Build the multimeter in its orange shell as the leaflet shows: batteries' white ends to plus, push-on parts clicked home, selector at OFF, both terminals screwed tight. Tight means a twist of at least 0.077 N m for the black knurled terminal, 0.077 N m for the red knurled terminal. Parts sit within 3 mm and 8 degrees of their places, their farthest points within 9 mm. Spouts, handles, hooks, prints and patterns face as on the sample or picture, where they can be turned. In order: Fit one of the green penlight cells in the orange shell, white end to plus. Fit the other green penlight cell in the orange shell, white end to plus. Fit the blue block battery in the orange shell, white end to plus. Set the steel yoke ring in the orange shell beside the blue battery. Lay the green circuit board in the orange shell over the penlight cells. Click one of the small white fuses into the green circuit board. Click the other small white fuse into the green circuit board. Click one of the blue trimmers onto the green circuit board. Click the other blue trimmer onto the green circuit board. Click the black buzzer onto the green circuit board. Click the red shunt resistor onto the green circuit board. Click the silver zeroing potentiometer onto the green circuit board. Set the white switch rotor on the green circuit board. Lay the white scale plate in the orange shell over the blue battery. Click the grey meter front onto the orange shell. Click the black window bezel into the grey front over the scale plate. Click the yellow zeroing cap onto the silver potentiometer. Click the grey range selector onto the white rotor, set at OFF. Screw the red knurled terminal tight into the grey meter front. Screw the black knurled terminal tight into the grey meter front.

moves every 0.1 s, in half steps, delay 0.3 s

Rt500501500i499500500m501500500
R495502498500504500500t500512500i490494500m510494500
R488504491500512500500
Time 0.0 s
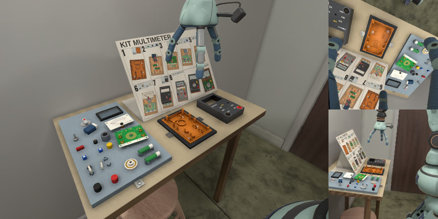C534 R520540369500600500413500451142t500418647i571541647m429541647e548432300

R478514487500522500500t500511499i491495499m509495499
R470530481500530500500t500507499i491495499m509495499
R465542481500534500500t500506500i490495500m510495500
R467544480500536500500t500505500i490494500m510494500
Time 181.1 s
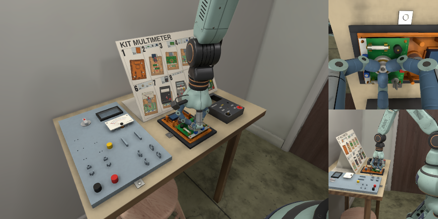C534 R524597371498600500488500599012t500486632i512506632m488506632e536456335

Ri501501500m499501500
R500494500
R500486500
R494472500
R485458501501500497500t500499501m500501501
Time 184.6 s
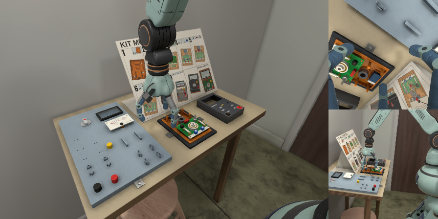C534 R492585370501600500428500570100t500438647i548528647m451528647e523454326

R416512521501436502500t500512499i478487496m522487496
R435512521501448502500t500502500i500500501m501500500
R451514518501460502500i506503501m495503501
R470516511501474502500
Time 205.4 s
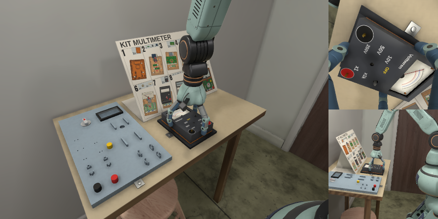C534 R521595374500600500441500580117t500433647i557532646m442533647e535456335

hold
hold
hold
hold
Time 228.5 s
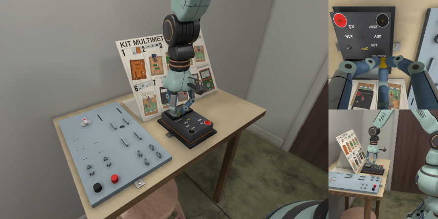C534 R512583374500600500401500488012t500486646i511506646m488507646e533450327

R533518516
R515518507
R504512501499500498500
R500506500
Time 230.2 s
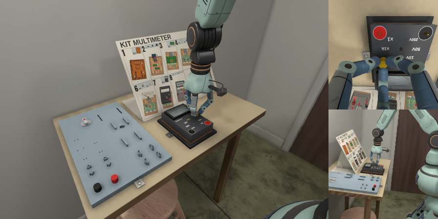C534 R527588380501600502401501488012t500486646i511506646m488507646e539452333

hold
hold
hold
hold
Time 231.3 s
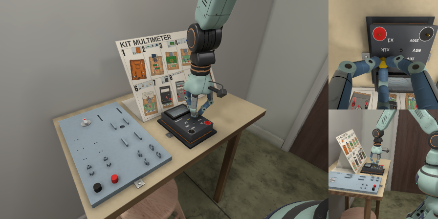C534 R527589380501600502401501488011t500486646i511507646m489507646e539453333

R500522500499500498500m527483479
R500524500t500523486i472484478m528483478
R500528500
R500528500
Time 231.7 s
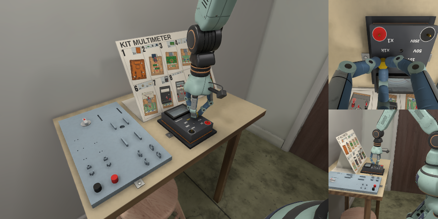C534 R527590380501600502401501488010t500487645i511506645m489507645e539454334

R500532500
R500534500
R499502503
hold
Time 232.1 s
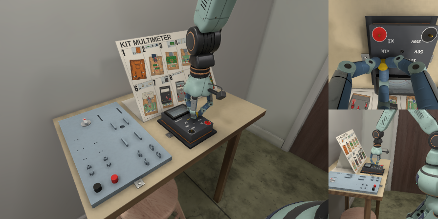C534 R527591380502600503401502488009t500487645i511506645m490507644e538454334

R501506502
hold
hold
R500508500500500500500
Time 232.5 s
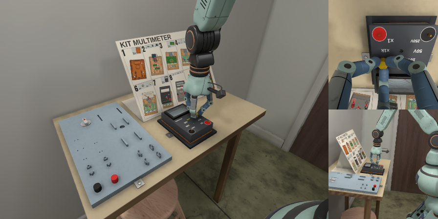C534 R526590380502600502401502488010t500486645i512506645m490507645e539454334

R501500502
hold
hold
hold
R500500500i470485477m527484479
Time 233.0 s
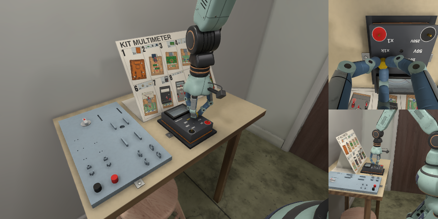C534 R527590380502600502401502488010t500486645i512506645m490507645e539454334

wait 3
Rt500521488i473485480m525485481
R500504500t500510495i487493493m512493493
R501506497t500499500i500501500m500500501
R501508497t500497500i502501500m498501500
Rt500496500i503502500m497502500
hold
Ri502501500
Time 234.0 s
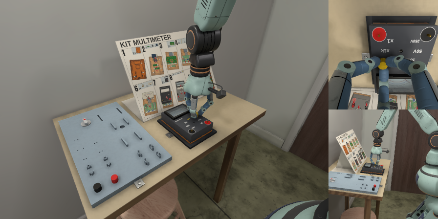C534 R527590380501600502401502488013t500485646i512507646m489508646e539454334

Rt500499500
Rt500500501i503501501
R499500498t500500501
R499498498i503502501
Rt500500499
Rt500500499i501501500m499500500
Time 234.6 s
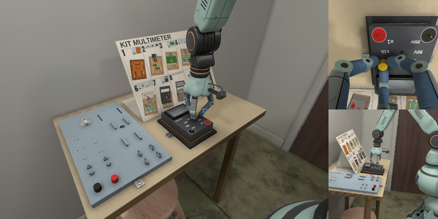C534 R527590380502600502401502488017t500483645i514508645m487509645e539454334

Rt500499500m498501500
hold
Rt500498501i501501501m497501501
R500490500t500498501
R498478501
R478472499500496500500
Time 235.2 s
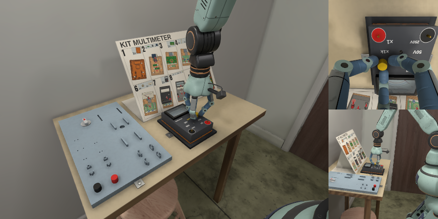C534 R527590380502600502401502488021t500482646i516509645m485510645e539454334

R449470499498490501500t500499500i501500500
R422480500498488501500m499500500
R404494500500486500500
R396504499500484500500
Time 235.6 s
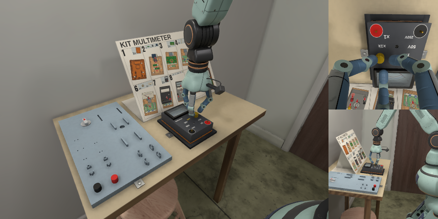C534 R523585379502600502401502486024t500480646i517510646m483510646e539452331

R396508499498484501500
R395510497498486501500
R397508498501486502500
R398508500501486502500
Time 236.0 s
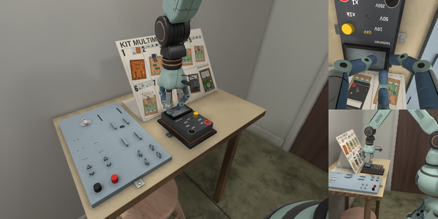C534 R503584380502600502403502475025t500479646i518510646m482510646e530454330

R398508500499486503500
R397508498499484503500
R397508498501484502500
R396508499500486500500
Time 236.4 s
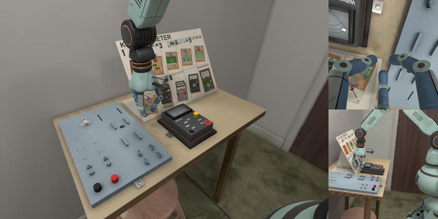C534 R480586379501600501406502465025t500479646i518510646m482510646e519461330

R397508498498486501500
R396508499499486503500
R396508499501486502500
R404508500501486502500
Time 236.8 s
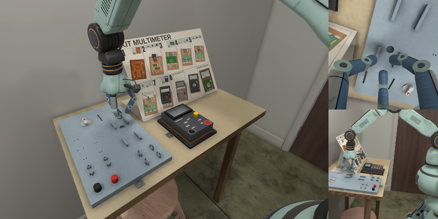C534 R458588379501600501411502455025t500479646i518510646m482510646e507471330

R411508500501486502500
R428510500501488502500
R441514500501492502500
R460516500501494502500
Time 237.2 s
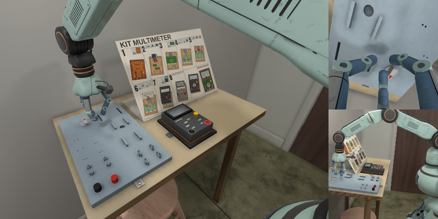C534 R436589379501600500416501445025t500479646i518510646m482510646e496486330

R479516501
R492510501
hold
hold
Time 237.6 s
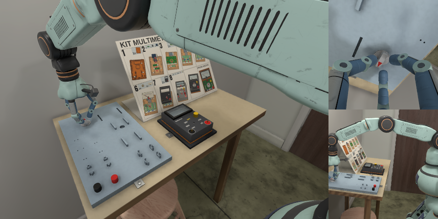C534 R425592379501600501420501440025t500479646i518510646m482510646e490500329

R501506502
R501512502
R500514500
R500514500
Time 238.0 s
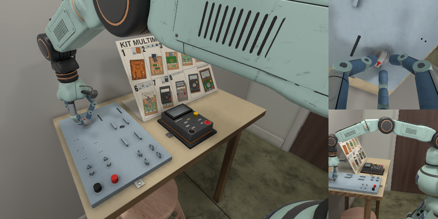C534 R424593379500600501420500440025t500479646i518510646m482510646e489502329

R500510500
R500506500
hold
R500502500
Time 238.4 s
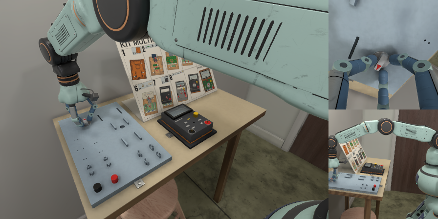C534 R424596379500600501420500440025t500479646i518510646m482510646e489504329

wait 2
Rt500504500i496498500m503498500
hold
R500502500i496498500m503498500
Rt500504500i496498500m504498500
Rt500499500i498499500m504498500
Ri500500499m504497500
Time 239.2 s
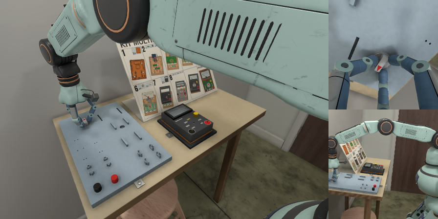C534 R424597379500600501420501440020t500482646i516509647m484509646e489504329

Ri500500499m505497499
Rt500501500i497498499m503498499
Rt500506498i492495496m508495495
Rt500510496i487492493m513492492
Rt500511495i485491492m515491491
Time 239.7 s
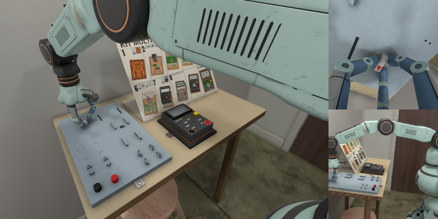C534 R424597379500600501420501440018t500482646i515509646m486508648e489504329

hold
hold
R500488500m515492491
R506474500
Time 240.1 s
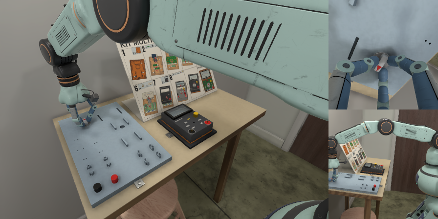C534 R424597379500600501420500440017t500484646i514508647m486508647e489504329

R537468495t500508497i487492493m513493493
R571470490
R596478485t500508496m513491492
R606488481t500509496m514490491
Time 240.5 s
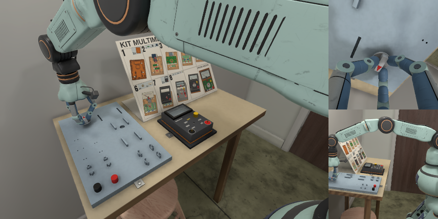C534 R426593379500600501420500440016t500484646i514508647m486508647e490501329

R610492482t500510495
R610492480
R612492481
R612492481
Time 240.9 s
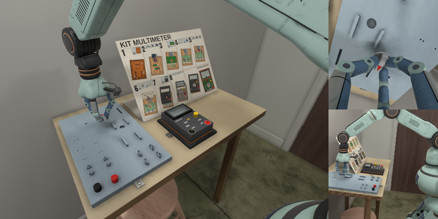C534 R446589376499600501420500440013t500484646i511506646m487509647e499479328

R610494482
R610494482t500508497i492495496m511490493
R609492484t500509496i491494495m513489491
R612492486t500508497i493495496m511490493
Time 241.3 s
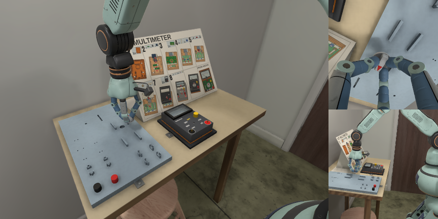C534 R470587372499600501420500440013t500484646i511507646m487509647e511464327

R609492489t500507497i494496497m510491493
R610492493t500508496i493495496m511490492
R602492500t500509495i492494495m513489491
R594494507t500508496i493495496m511490492
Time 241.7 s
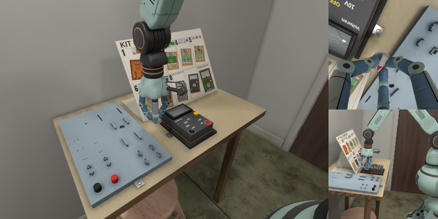C534 R494586368499600501420500440013t500484646i510507646m487508647e523454326

R578498510t500507497i495496497m510491493
R559504511
R537510508i496496498m509491494
R518512504
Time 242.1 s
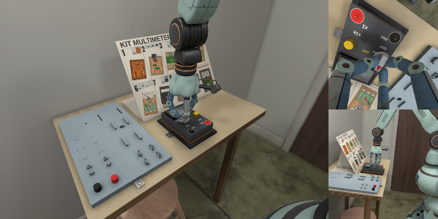C534 R516584369499600501420500440014t500484646i511507646m486508647e534448325

R506508500
hold
hold
hold
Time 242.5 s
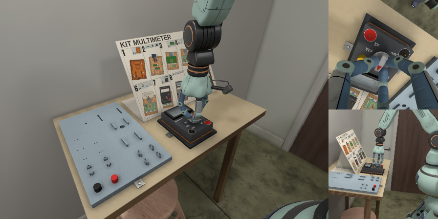C534 R523586370500600500420500440014t500484646i511507646m486508647e538448327

R500502500501500502500
R500504500499502504500
R501506502499502504500
R501508502
R500508500501500502500
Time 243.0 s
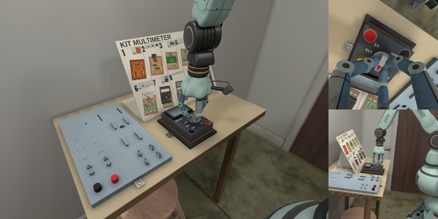C534 R523586370499600501420500440014t500484646i511507646m486508647e538449328

R499508498
R500508500
R498508501i497497498m509490494
R500508500
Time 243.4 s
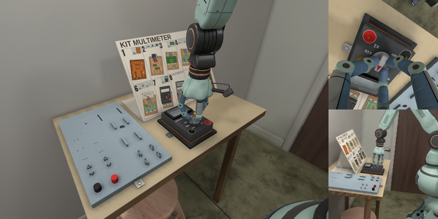C534 R523588370497600501419498441014t500484646i511507646m486508647e538449329

R500500500t499509496i495495497m511489492
Rt499509496
Rt499509496
Rt499509496
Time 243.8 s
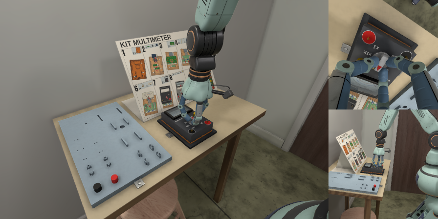C534 R523589370497600501419498441014t500484646i511507646m486508647e538450330

Rt499509496
hold
R500502500t499508497i498497499m510490494
R500506500t499508497
R500510500t499508497m510490493
R500516500t499509496i496496498m511489492
R500520500t499510496i494495497m512488491
R500524500i488493493m514492492
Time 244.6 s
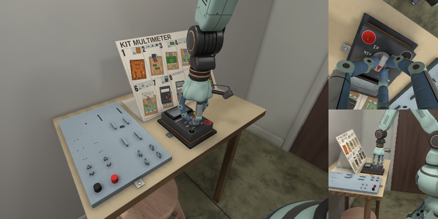C534 R523589370497600501419498441014t500484646i511507646m486508647e538450329

R498528501
R497532499
R497536499
R499502503498500501500
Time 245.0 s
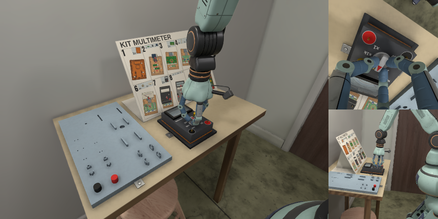C534 R523589370497600501419498441014t500484645i511507645m486508647e538450330

R498502501
hold
hold
R498504501
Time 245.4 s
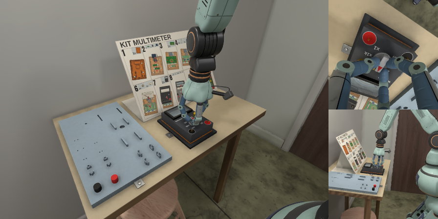C534 R523589370497600502419499441013t500485645i510508645m486509647e538450330

hold
R500500500500500500500
hold
hold
hold
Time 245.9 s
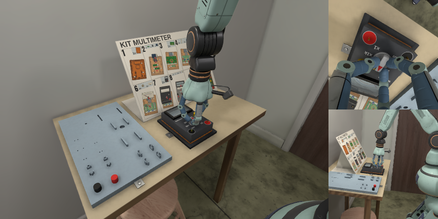C534 R523589370497600501419498441013t500485645i510508645m487509647e538450330

Rt500507497i491493495m512492493
Rt500503499i497497498m504497498
R497502499498498501500t500499500i501500500m499500500
Rt500497500i503502500m497502500
Rt500497500
Rm497502500
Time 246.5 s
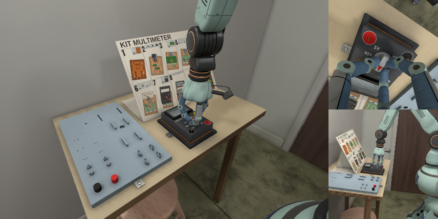C534 R523589370497600501419499441014t500485645i511508645m487509647e538450330

Rt500498500
R500502500
Rt500498500
R500500500t500498501
R500498500
hold
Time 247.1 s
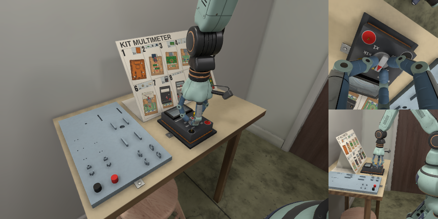C534 R523589370497600501420498441020t500482645i513509645m483511647e538450330

Ri502501500m499500500
Rt500501500i503501501
hold
R500498500
R499488498
R496476495500498500500t500499501i502500501
R472474476500490500500
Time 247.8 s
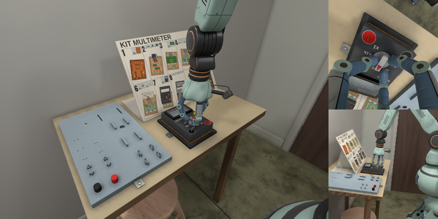C534 R523589370497600501420498441023t500481646i515510646m482511647e538450329

R446482451499480498500t500499501m500499500
R426492435499474498500t500499500i501500500
R419502429499472498500
R419504427500470500500
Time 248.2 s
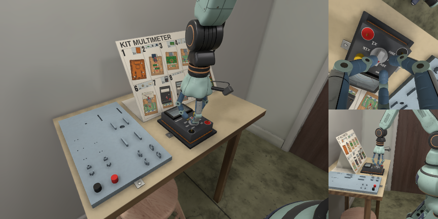C534 R520585368497600501421498438024t500480646i517510647m482511647e538447326

R416506426500470500500
R416506426500472500500
R418506425500472500500
R419506427500472500500
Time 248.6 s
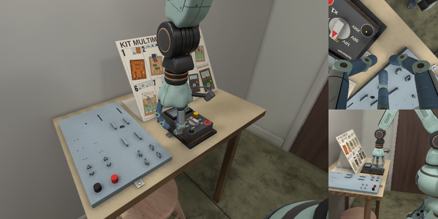C534 R504585353498600500436499423025t500479646i517510647m482510647e529446319

R416506426498472501500
R419508429497472499500
R428510435500474500500
R443518448500478500500
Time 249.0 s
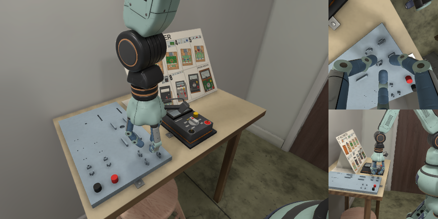C534 R486586337499600501454501411025t500479646i517510647m482510647e519446312

R459526462498484501500
R476524479498490501500
R488520491498494501500
R497512499
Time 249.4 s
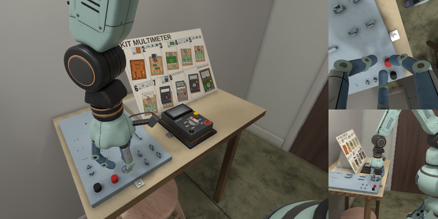C534 R470588323500600501472501404025t500479646i518510647m482510647e509450305

hold
hold
hold
R500508500
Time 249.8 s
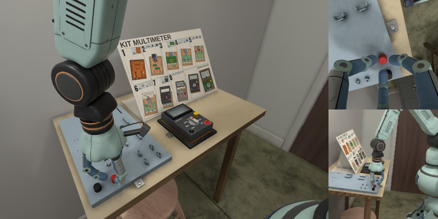C534 R467593320500600500477500403025t500479646i518510647m482510647e505453305

R500514500
R500518500500498500500
R500516500
R500512500
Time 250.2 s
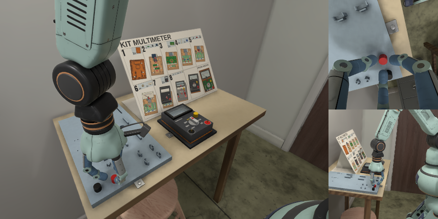C534 R467593320500600500477500403025t500479646i518510647m482510647e505454306

hold
R500502500
hold
hold
